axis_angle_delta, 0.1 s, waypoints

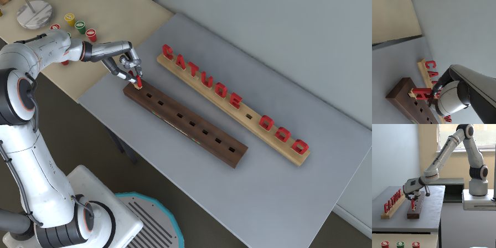R 537 261 132, 8 -63 -77, 100 6 6, 0, tips 22 53 176, 23 81 178, 9 64 89, -15 61 79, -31 59 72. Base. Camera 193 -308 1035, 31 30 -90, 66 -75 -2

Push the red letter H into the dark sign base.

position: -0.1 0.0 -0.6; rotation: -0.19 -0.98 0.04 0.5; thumb: 0.3 1.7 -0.6; index: 0.2 -1.5 -0.6; middle: 0.0 0.0 0.0; ring: 0.0 0.0 0.0; little: 0.1 0.0 0.0
base: 0.0 0.0 0.0
